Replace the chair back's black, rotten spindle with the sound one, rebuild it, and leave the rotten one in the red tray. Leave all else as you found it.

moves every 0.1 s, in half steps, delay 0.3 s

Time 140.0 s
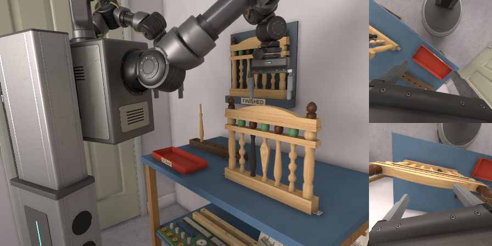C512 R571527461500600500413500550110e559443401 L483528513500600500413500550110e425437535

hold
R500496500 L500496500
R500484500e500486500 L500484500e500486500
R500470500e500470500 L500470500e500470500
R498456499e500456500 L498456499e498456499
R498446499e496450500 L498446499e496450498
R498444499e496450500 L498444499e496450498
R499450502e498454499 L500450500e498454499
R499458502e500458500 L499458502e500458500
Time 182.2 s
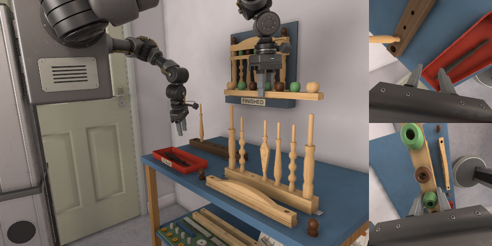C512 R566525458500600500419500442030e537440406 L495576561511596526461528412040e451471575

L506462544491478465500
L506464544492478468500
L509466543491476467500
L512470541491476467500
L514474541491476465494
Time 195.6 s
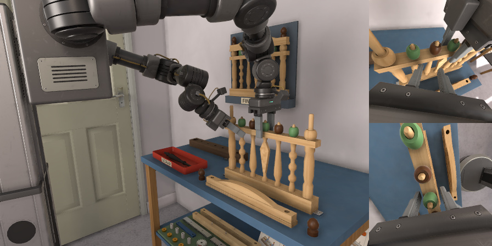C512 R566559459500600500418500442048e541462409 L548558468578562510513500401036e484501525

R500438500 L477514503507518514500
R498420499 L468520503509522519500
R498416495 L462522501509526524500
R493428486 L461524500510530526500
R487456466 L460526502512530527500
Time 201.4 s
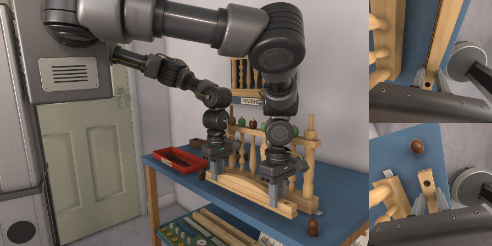C512 R563596418500600499419500442026e545489375 L527597468501600500419500441026e488501506

R499386502 L499386502e518386514
R499384502 L497386501e511374509
R497384501e496416485 L497384501e502380505
R497384501e493416486 L497386501e495392506
R497386501e489422486 L499386502e491394500
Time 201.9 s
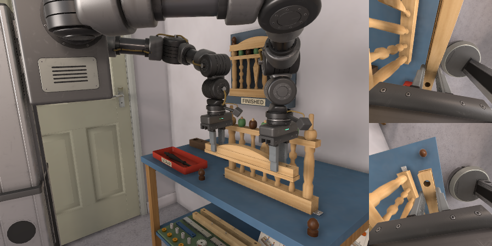C512 R563569418500600500418500442026e546471368 L527569468501600500419501441026e492480512

R501384503e488428488 L501386503e486404502
R506388505e486426498 L506392505499502502500e481410498
R524396520e485426519 L524400520e481416494
R542412534e484430545 L542414534e483432488
R563438550e488452571 L563440550
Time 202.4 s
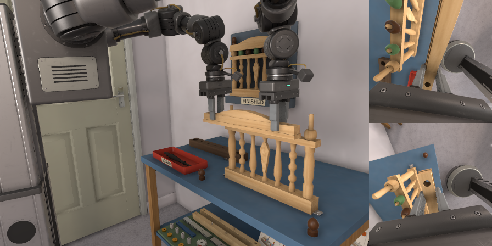C512 R563543418500600500418500442026e544451365 L527543468500600500419500442026e491452513

R579462559e493480589 L577466559
R578486557e498504593 L576488556
R565500547e498514582 L563502546
R541522527 L539524526
R518536513 L518538513
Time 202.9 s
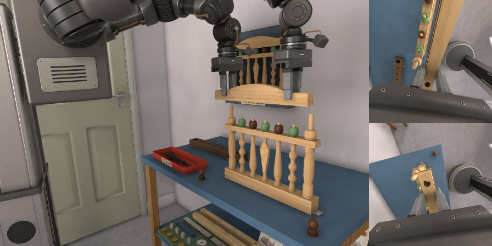C512 R577523428499600500418499442026e541438378 L541524478500600499419499442026e488438510

R504542502 L504544502
R500540500 L500540500
R500538500 L498540499
R499536502 L497538501
R500536500499500497500 L498540499
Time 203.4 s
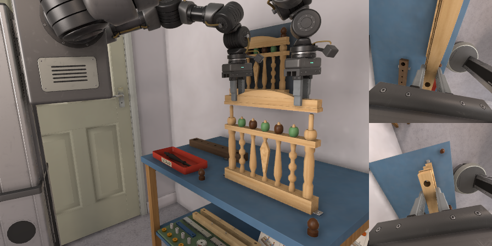C512 R584531433499600500418500442026e542443390 L548531483500600499419500442026e491445505

R499538502 L497540501
R500536500 L498538499
R500530500 L498534499500500500500
R499518502 L497522501
hold
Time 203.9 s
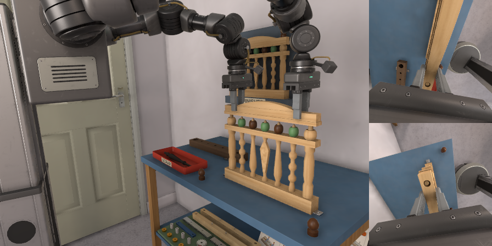C512 R584540433499600501418500442026e544450390 L548540484500600500419500442026e492451505

R500504500
hold
hold
R502500501500500500500 L502502501500500500500
hold
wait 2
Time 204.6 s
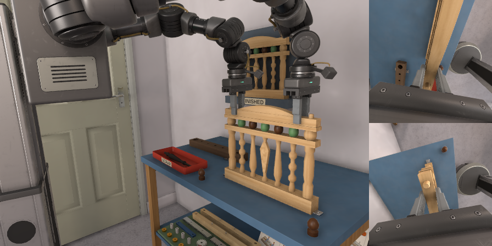C512 R584543433500600501418500442026e544452390 L548543484501600500419501442026e492453505

R500498500 L500500500
hold
hold
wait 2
R500500500500500500522 L500500500500500500522
hold
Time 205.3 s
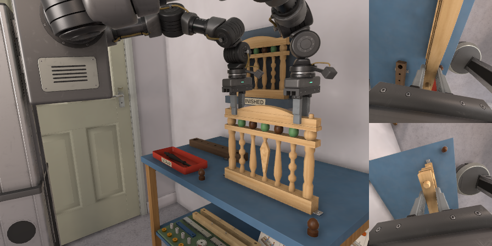C512 R584543433499600501418500442026e544452390 L548543484500600500419500442026e492453505

hold
hold
hold
hold
R500494500498500499500 L498494499
R498482499 L498484499
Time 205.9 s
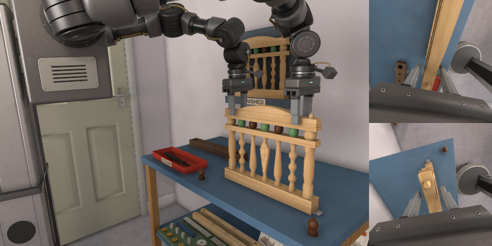C512 R584543433499600501418500442048e544452390 L548543484500600500419500442048e492453505

R497460501 L497464501
R498436499 L497440501
R495432491 L489430500
R491446476 L472446498
R484472453 L450472499
R479496429 L428496500
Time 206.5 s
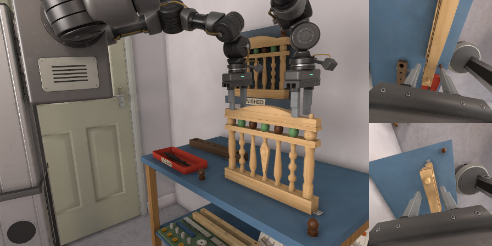C512 R584536433500600500418500442048e543447390 L548536484500600500419500442048e491448505

R474520412 L410518501
R473538404 L401536501
R477556411e501524415 L408556505
R486576424e502538433 L421578511
R498592442e505550459 L442594516
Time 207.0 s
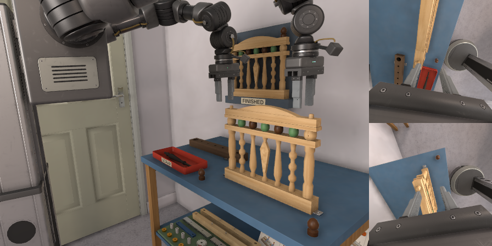C512 R580530420500600500418500442048e543442374 L534530484501600500419501442048e487441519

R506604457e509568475 L461604520
R511608470e510582487 L474608519
R511610476e509578495 L478610519
R508610477 L483610514
R505610485 L487610510
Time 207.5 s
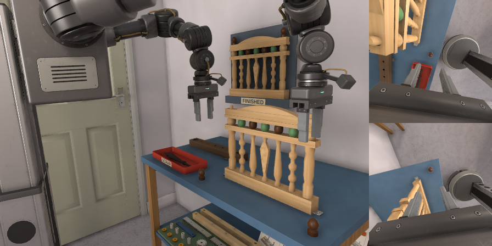C512 R577547403500600500418500442048e544453358 L517547486501600500419501442048e485453531

R503606493 L492606507
R501602498 L497602503
R500584500 L500584500
R500560500 L500560500
R500532500 L499532502
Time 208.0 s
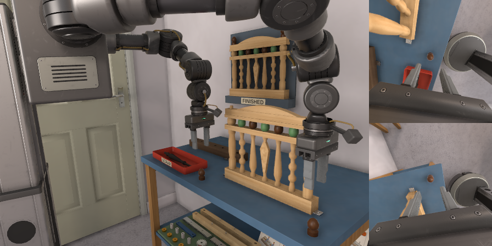C512 R579578397499600500418500442048e545473360 L513578490500600500419500442048e486473532

L498514499
R500502500
hold
R500500500
R500500500 L500500500
